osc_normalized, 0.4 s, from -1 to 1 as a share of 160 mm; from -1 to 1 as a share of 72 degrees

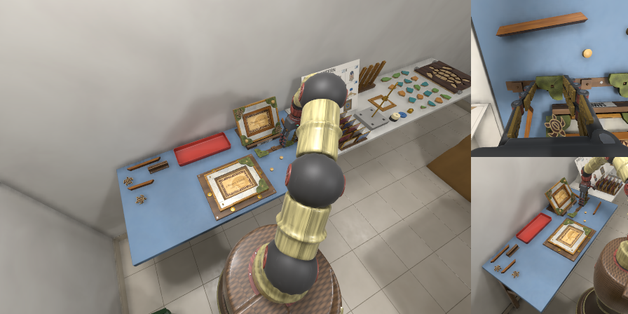R 511 -482 30, 0 0 -100, 9 100 0, 60. Base. Camera 40 147 900, 50 -30 -82, -52 -86 0

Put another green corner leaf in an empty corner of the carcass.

[0.005, -0.001, 0.040, 0.000, 0.000, 0.000, 0.23, 0.000, 0.000, 0.000]
